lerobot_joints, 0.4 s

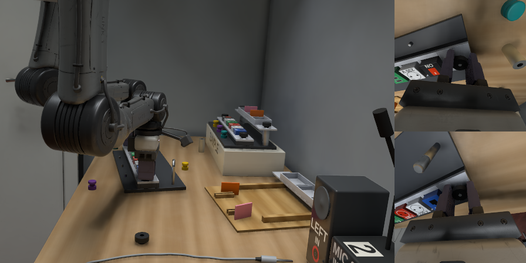R joints -5 3 -58 98 -2 -93 77, 201 47 47, 0 0 -100, -33 -94 0, 25. L joints -17 -10 34 111 1 -91 113, 219 375 47, 0 0 -100, 52 86 0, 24. Torso joints 552. Camera -14 -864 362, 35 91 -21, 94 -34 6
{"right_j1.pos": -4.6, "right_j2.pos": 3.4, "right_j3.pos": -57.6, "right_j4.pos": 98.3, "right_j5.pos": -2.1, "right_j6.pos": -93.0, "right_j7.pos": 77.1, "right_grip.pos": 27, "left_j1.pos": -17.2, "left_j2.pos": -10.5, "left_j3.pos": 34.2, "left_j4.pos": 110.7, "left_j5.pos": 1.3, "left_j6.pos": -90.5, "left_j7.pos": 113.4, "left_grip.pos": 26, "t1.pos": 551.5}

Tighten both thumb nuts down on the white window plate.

{"right_j1.pos": -4.6, "right_j2.pos": 3.3, "right_j3.pos": -57.5, "right_j4.pos": 98.6, "right_j5.pos": -2.2, "right_j6.pos": -93.2, "right_j7.pos": 77.4, "right_grip.pos": 0, "left_j1.pos": -21.4, "left_j2.pos": -3.4, "left_j3.pos": 26.7, "left_j4.pos": 110.7, "left_j5.pos": 6.6, "left_j6.pos": -89.9, "left_j7.pos": 98.3, "left_grip.pos": 0, "t1.pos": 551.6}
